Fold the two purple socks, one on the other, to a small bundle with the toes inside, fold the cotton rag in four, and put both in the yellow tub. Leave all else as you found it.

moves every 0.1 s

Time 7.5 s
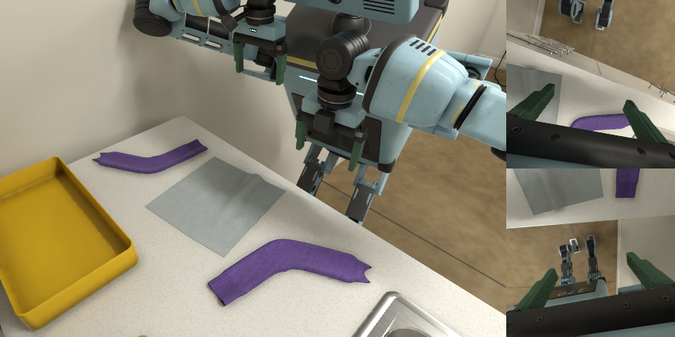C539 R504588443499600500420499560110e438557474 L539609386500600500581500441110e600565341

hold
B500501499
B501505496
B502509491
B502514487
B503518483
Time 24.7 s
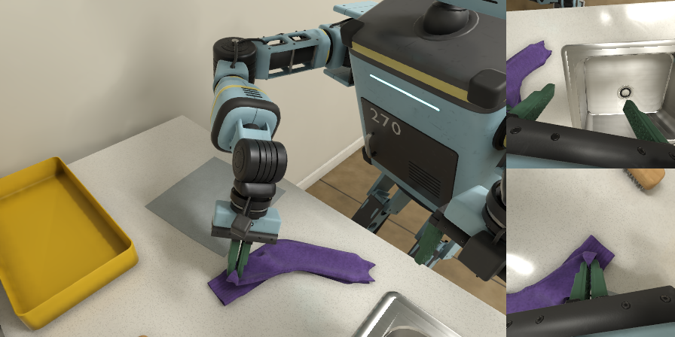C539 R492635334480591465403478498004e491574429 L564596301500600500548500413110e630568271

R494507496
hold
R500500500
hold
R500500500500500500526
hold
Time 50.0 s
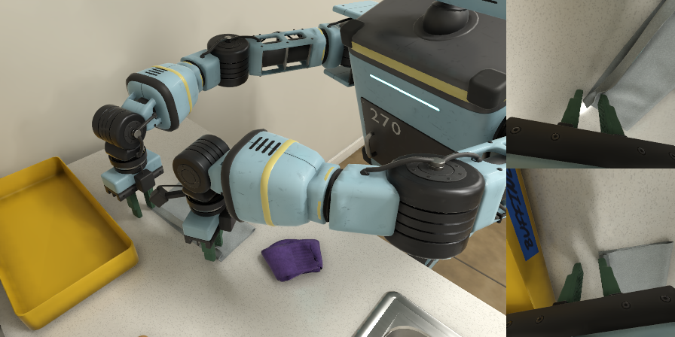C539 R440637377499600500559501581026e487576439 L482635347499600498528502596026e551570317

R500485501 L517466503e510474487
R502484503499498500504 L529469500
R504485505500488500500 L536478489
R505487506501476500509 L538488480
R505487507501467500500 L539493475
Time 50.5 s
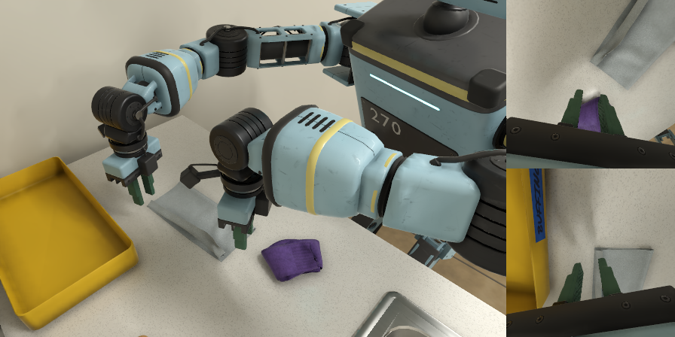C539 R442628379499600499537501593026e485571443 L499622342499600499528502596026e562559303

R505489508500463500514 L538493474
R506491509500461500500 L538493475
R508492510501461500503 L538493475
R509494511501461500500 L538493474
R509497511501461500500 L537494474
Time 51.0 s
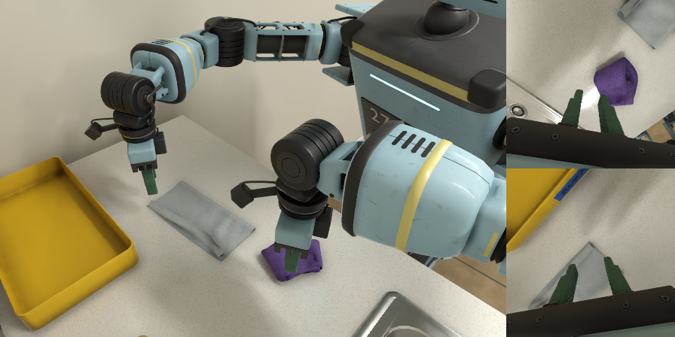C539 R446624385499600500465500594043e484569452 L519618328499600499528501596026e580557287

R509499511500462500500e497496515 L537494475e539496479
R509499511500463499500 L537493476e539496482
R508500511501469499500 L533494478e536501485
R507501508501478500500 L527496482501500499500e531503489
R504501505500489500500 L515498489
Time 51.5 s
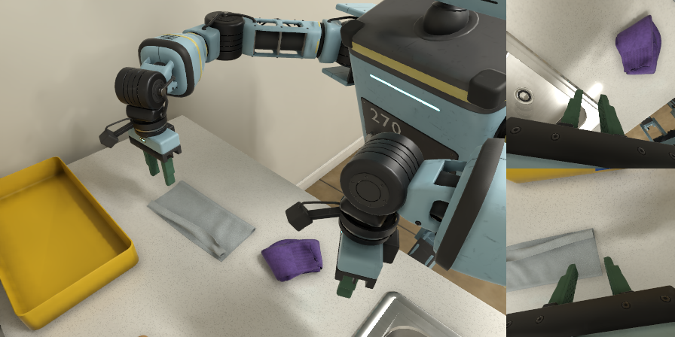C539 R451624390500600500421499561043e483568459 L536616316499600500528500596026e601556277

L505499497500500499500
hold
hold
R502511497
R505522495499501499500
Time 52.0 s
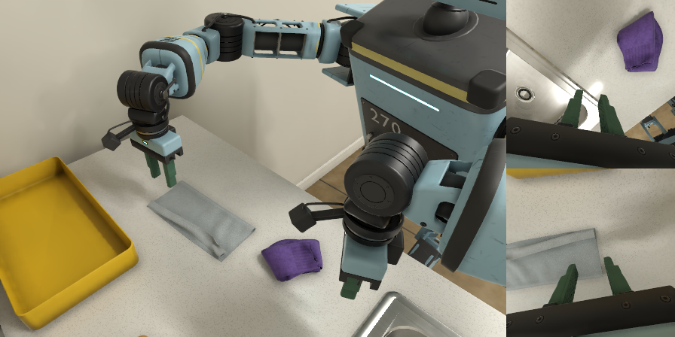C539 R451627389500600500420500560043e483569460 L537615316500600500528500596026e602556277

R504529497499501498500
R501528499
R500524500499500499500
R500517499
R500509500
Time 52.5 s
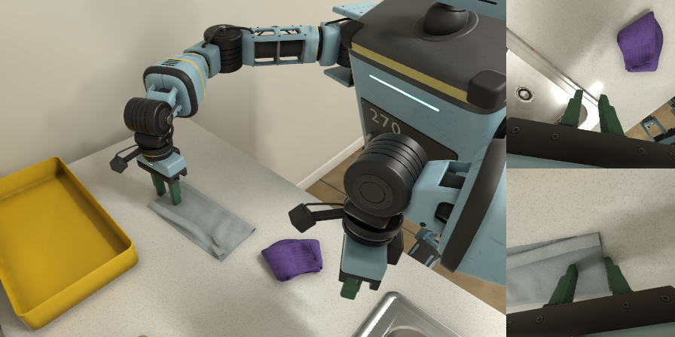C539 R452639389502600498421503561043e482576459 L537615316500600500528500596026e602556276

R501503500500500500489
R502503499
R504503497500500499482
R505503496499500498500
R506502496499500498490
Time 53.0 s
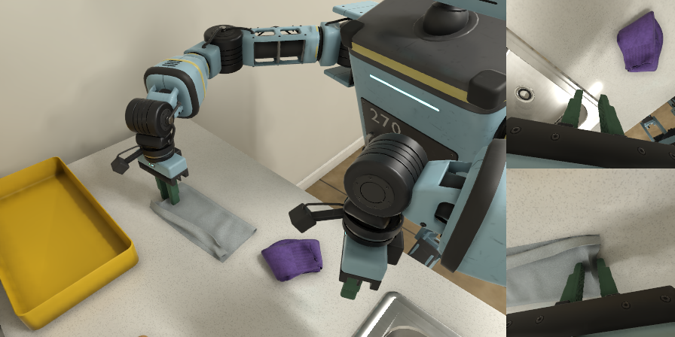C539 R453639388503600498421504561015e482576459 L537615316500600500528500596026e602556277

R506503497
R506503497499500499494
R505502496499500498494
R504502497
R503502498
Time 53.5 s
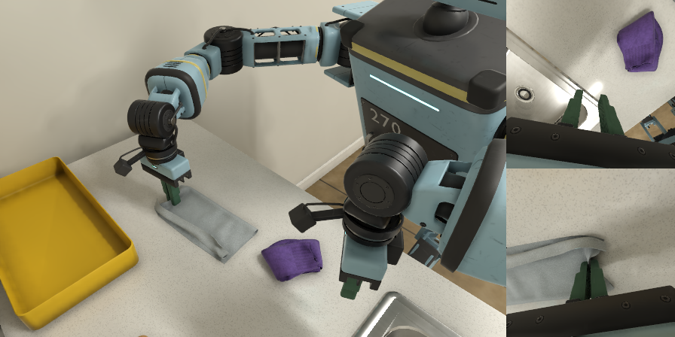C539 R455639386505600496421506561004e483577459 L537615316500600500528500596026e602556277

hold
hold
hold
R504487498501500501500
R508471495503500504500
R513463489505500506500
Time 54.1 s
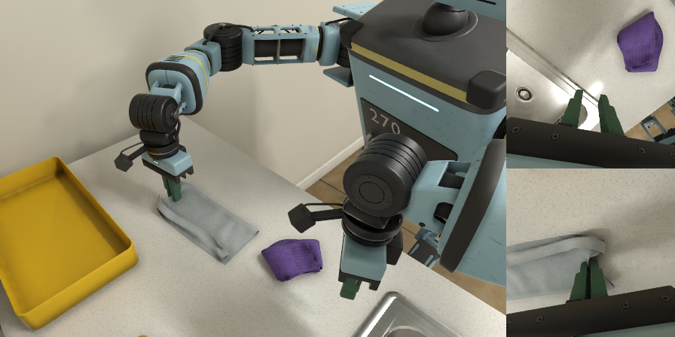C539 R457633385502600498421503561004e483573458 L537615316500600500528500596026e602556276

R518465485507501507500
R523470481507501508500
R527476478506501508500e508477473
R531486476506501508500
R533496474507501508500
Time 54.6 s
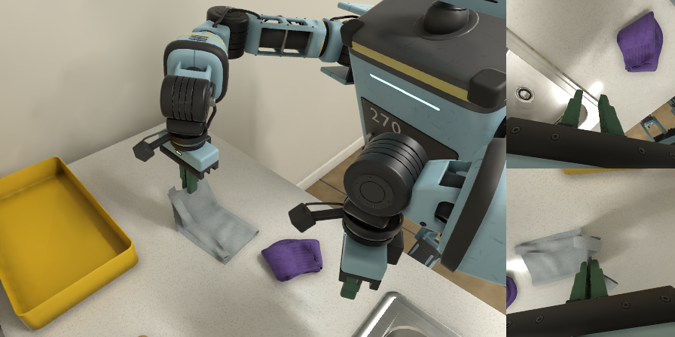C539 R470619374487599510423484562004e486561445 L537615316500600500528500596026e602556277

R533507473507501508500
R530513474506501508500
R526523479506501508500
R522530483506500507500
R516530487504500505500
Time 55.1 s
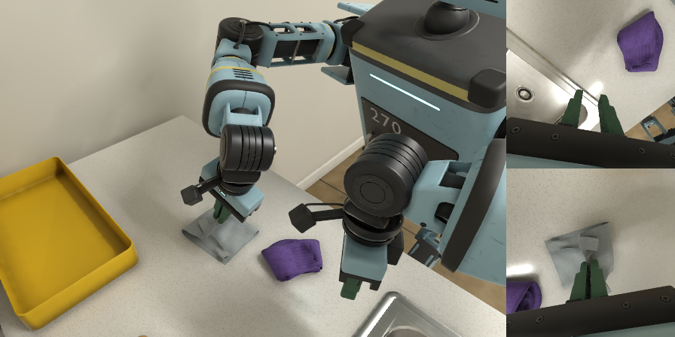C539 R485628361473594523428465560004e494564425 L537615316500600500528500596026e602556277

R512525490
R506514495
R502505499500500500500
hold
hold
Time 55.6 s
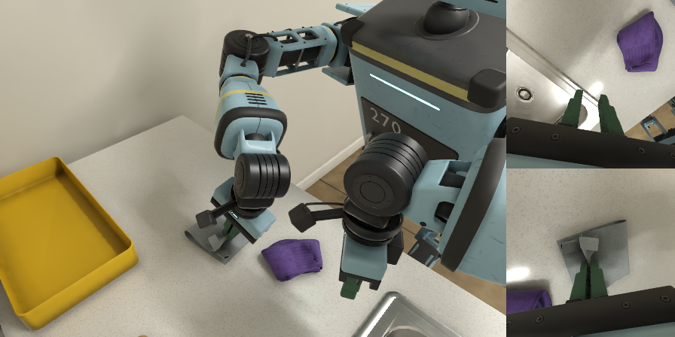C539 R488635359471593524429462559004e496568420 L537615316500600500528500596026e602556277

R500501500500500500522
R501501499
R507500495497500497500
R513499490494500493500
R515499487493500491500
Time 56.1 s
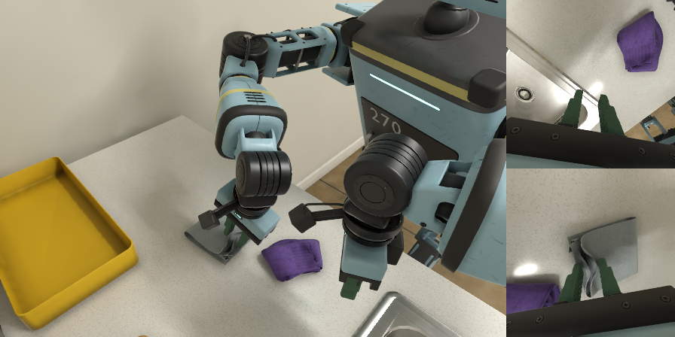C539 R492635356477596519427471561026e496569421 L537615316500600500528500596026e602556277

R514496488493500491500
R506482495494500493500
R497467503495500495500
R490462508492500490500
R487465510489500486500
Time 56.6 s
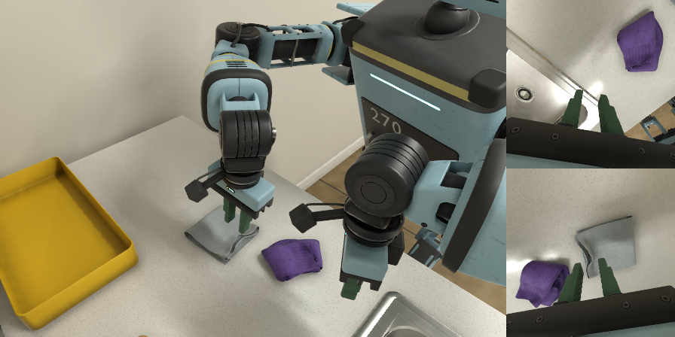C539 R492621356494600505423492564026e492565428 L537615316500600500528500596026e602556277

R490479508492500490500 L499500500
hold
R501500499
R501500499500500500500
R500500500 B500499501
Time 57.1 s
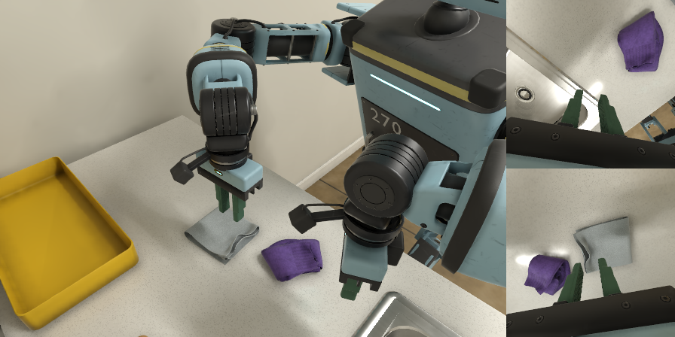C539 R491618357500600500423500564026e489565434 L537615316500600500528500596026e602556277

B502497508
B506492523
B511487539
B515482552
B518479561
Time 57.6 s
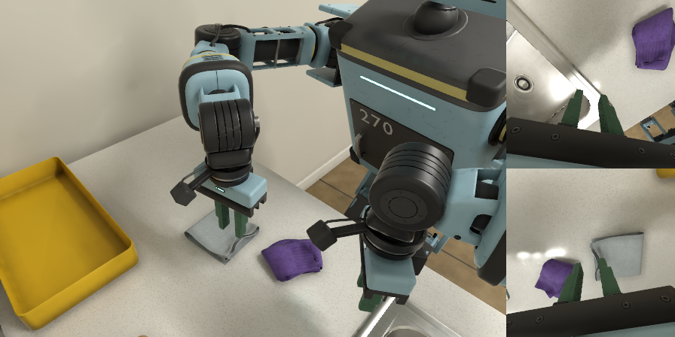C539 R492618345500600500415500553026e482565424 L543615311500600500515500599026e611556279

B520477567
B520477569
B519478567
B517480560
B513484548
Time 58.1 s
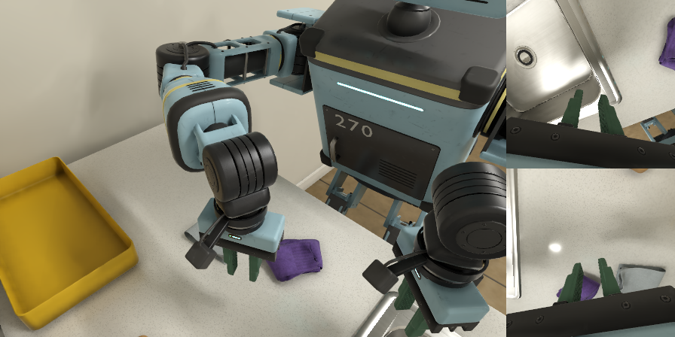C539 R498618324500600500405500531026e469565397 L555615303500600500491500600026e630556289

B509488535
B505493520
hold
hold
hold
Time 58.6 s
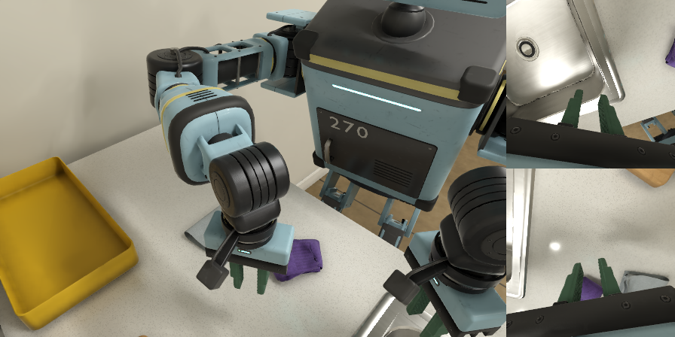C539 R500618319500600500403500526026e466565389 L559615302500600500486500599026e634556293

hold
hold
R493502513500503500503
R487504527500507500506
R481505537500509500500
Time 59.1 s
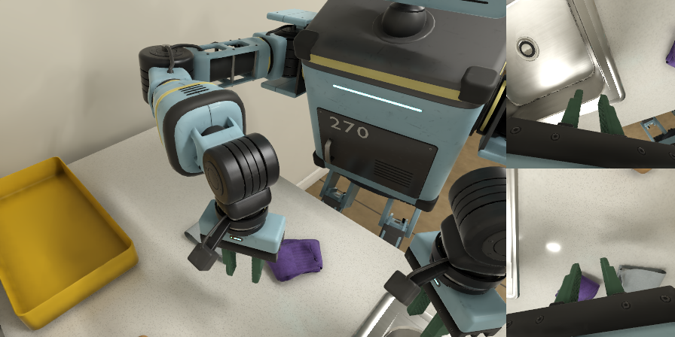C539 R496619327499600500405500533032e462565394 L559615302500600500486500599026e634556293

R480505541500509500504
R479505543500510500500
R479505543501510499500
R479506543501510499500
R479506543501510500500e480501543
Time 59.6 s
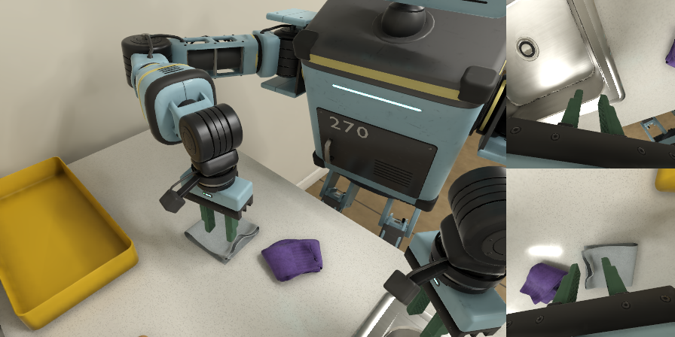C539 R485622351500600499413500550036e447567415 L559615302500600500486500599026e634556293

R479506543501510500500e483500544
R480505542501510500500e486502544
R483504535501508500500e489503540
R486504527500506500500
R492503515
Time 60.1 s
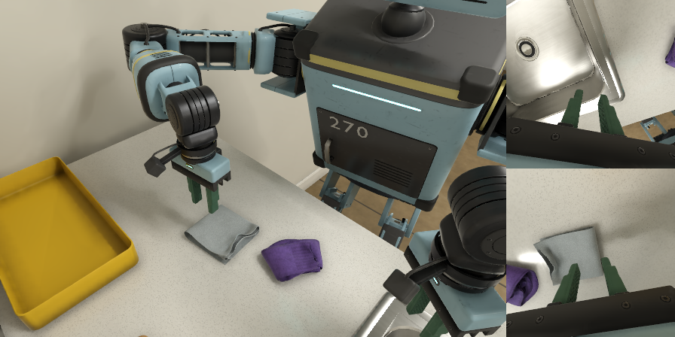C539 R476624370500600499422500562036e441568437 L559615302500600500486500599026e634556293

hold
R500499500501500500500
hold
R501502499
R502512498
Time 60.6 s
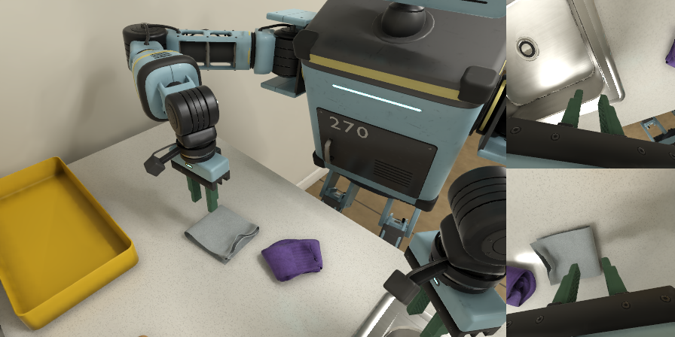C539 R476625370500600500422500562036e440569438 L559615302500600500486500599026e634556293

R502522497500501500500
R501527497
R500528498
R500525500
R500518500
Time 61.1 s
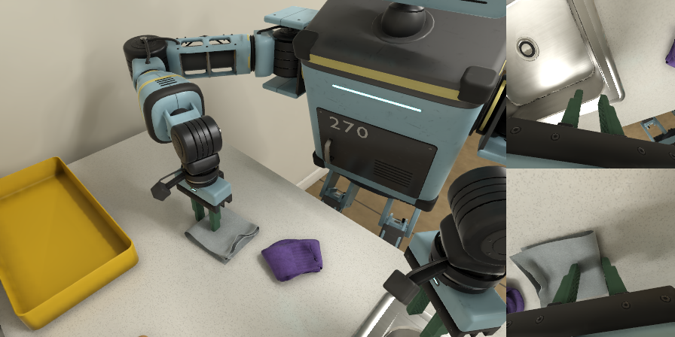C539 R477639369500600500422500563036e440575437 L559615302500600500486500599026e634556293

R500509500
hold
hold
hold
R502505499501500500490
R503505498501500500490
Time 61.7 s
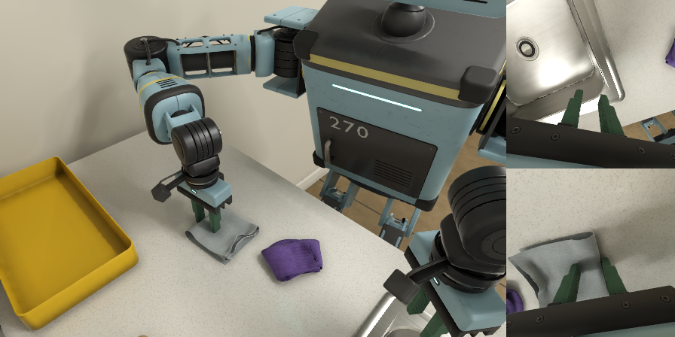C539 R477639369501600499422501563030e441576436 L559615302500600500486500599026e634556293

R503505498501500501490
R503505498501500501490e501498494
R503505498501500500490
R503505498501500500492
R504505498501500500494
